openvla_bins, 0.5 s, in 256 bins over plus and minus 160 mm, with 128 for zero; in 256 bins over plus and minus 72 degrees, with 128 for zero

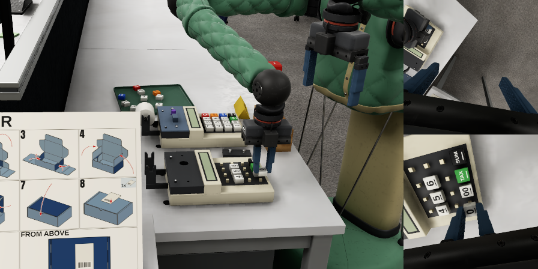R 150 81 1330, -5 90 43, 99 -2 16, 21. L 249 -88 1050, -5 90 43, 55 38 -75, 110. Base. Camera 711, 5 -90 -43

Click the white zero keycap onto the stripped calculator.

127 126 129 128 128 128 0 128 128 128 128 128 128 255 128 128 128
